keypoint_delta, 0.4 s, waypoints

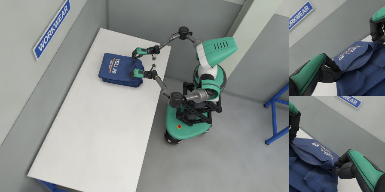R 110 1685 1434, -56 83 -6, -83 -56 0, 0, tips 15 40 125, 22 52 126, 2 50 126, -13 47 122, -28 49 109. L 101 1685 1241, -47 87 18, 85 49 -19, 0, tips 14 -42 125, 21 -52 126, 6 -48 126, -13 -47 122, -27 -49 109. Base. Camera 2623, 10 85 52, 99 -12 0

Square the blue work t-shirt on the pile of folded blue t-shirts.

R527469503486491502487489504t504534483i498480491m503490495r500500500l500500500 L536471494479487508481483506t505467483i499519491m498510494r500500500l500500500
